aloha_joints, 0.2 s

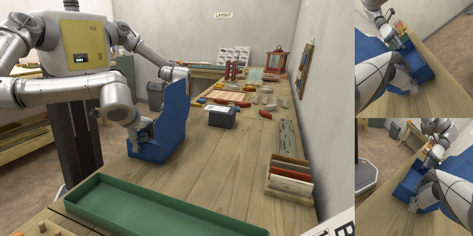R joints 49 49 -49 95 103 -70 -59, 602 -168 49, -2 7 -100, -20 98 7, 0, tips 18 40 122, 20 61 123, 7 47 77, -11 44 69. L joints 40 38 -50 113 65 -62 -13, 561 38 40, 3 -7 -100, -20 98 -7, 0, tips 18 -40 121, 19 -60 122, 7 -50 66, -11 -46 61. Torso joints 742. Base. Camera 1046 -609 407, -52 77 -37, 83 56 0
[0.698, 0.670, -0.871, 1.972, 1.130, -1.076, -0.233, 0.00, 0.018, -0.040, 0.121, 0.019, -0.060, 0.122, 0.007, -0.050, 0.066, -0.011, -0.046, 0.061, 0.856, 0.862, -0.863, 1.659, 1.790, -1.222, -1.030, 0.00, 0.018, 0.040, 0.122, 0.020, 0.061, 0.123, 0.007, 0.047, 0.077, -0.011, 0.044, 0.069, 0.742, 0.000, 0.000, 0.000]

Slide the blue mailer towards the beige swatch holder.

[0.698, 0.671, -0.870, 1.965, 1.143, -1.076, -0.237, 0.00, 0.020, -0.064, 0.110, 0.024, -0.042, 0.110, 0.007, -0.049, 0.068, -0.011, -0.046, 0.060, 0.851, 0.854, -0.866, 1.649, 1.785, -1.218, -1.040, 0.00, 0.019, 0.053, 0.117, 0.022, 0.048, 0.117, 0.007, 0.047, 0.074, -0.011, 0.044, 0.066, 0.742, 0.000, 0.000, 0.000]
